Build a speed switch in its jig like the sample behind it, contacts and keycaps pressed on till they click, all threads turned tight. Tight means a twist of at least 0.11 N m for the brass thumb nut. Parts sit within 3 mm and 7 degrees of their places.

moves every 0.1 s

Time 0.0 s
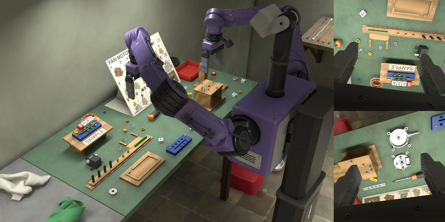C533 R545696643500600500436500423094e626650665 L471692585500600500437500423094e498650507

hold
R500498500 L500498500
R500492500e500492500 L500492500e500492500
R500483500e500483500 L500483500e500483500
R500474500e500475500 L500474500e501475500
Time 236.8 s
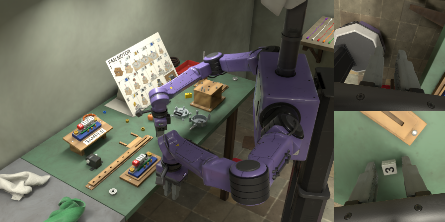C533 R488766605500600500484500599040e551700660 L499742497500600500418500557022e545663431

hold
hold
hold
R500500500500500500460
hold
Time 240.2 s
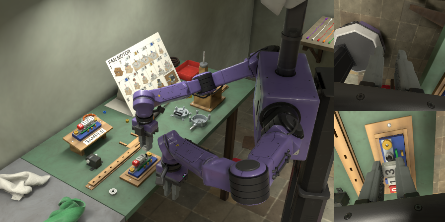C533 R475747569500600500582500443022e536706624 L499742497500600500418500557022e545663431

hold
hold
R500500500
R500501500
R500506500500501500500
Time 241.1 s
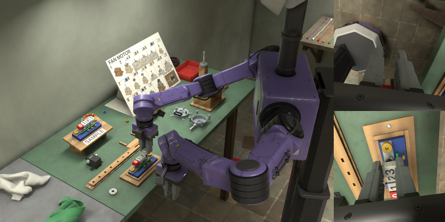C533 R474752569500600500582500442022e537708623 L499742497500600500418500557022e545663431

hold
hold
hold
R500502500
R500505501
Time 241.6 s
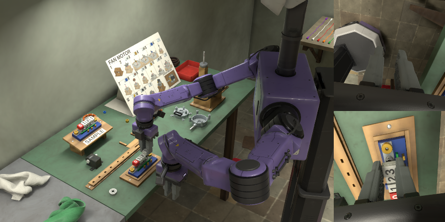C533 R474752569500600500582500442022e537708623 L499742497500600500418500557022e545663431

R500507501
R500508501e503507498
hold
hold
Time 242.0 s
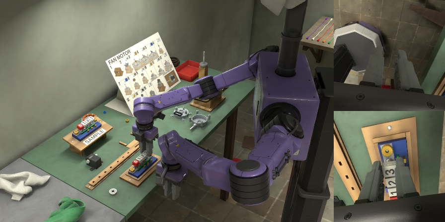C533 R474755569500600500582500442022e538710623 L499742497500600500418500557022e545663431

hold
hold
hold
hold
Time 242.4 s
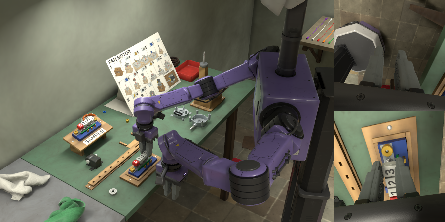C533 R474755569500600500582500442022e538710623 L499742497500600500418499557022e545663431

R500500500500500500510
R500500500500500500508
hold
hold
R500498500
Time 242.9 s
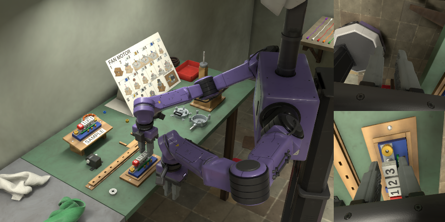C533 R474755569500600500582500442030e538710623 L499742497500600500418500557022e545663431

R500494500
R500491500
R501489500
R501490500
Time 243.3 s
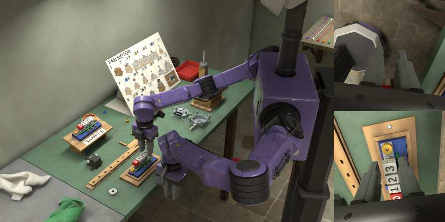C533 R474753569500600500582500442030e538709623 L499742497500600500418500557022e545663431

R500493500
hold
hold
hold
R500500500500500500470
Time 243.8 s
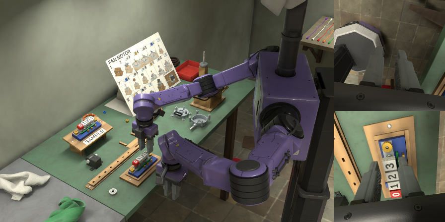C533 R474751569500600500582500442030e537708623 L499742497500600500418500557022e545663431

hold
hold
hold
R500501500
R500505500
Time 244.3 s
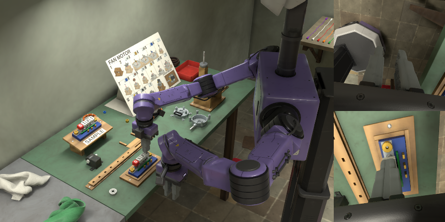C533 R474751569500600500582500442000e537708623 L499742497500600500418500557022e545663431

R500509500
R500511500
R500512500
R500512500
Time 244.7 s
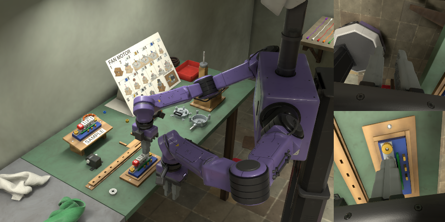C533 R474753569500600500582500442000e538709623 L499741497499600500418499557022e545663431

R501515500
R500515500
hold
hold
R500502500
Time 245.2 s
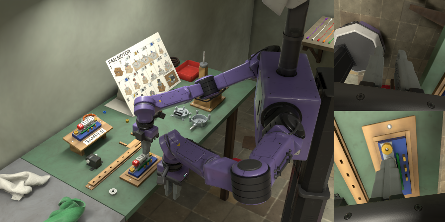C533 R474753569499600500582501442000e538709622 L500741497499600500418499557022e545663431

R499492499
R494489492
R489490484
R491498484
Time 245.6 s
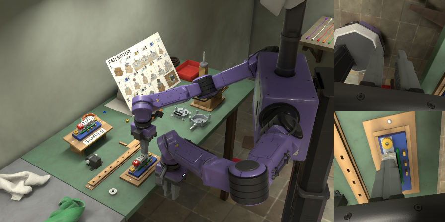C533 R473751568500600500582500442000e536707620 L499742497500600500418500557022e545663431

R495506490
R498511497
R499513501
R500513502
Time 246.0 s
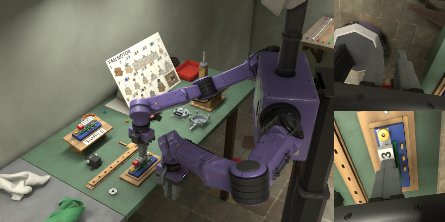C533 R471753564500600500582500442000e536707617 L499742497500600500418499557022e545663431

R500515502
hold
R500515502
hold
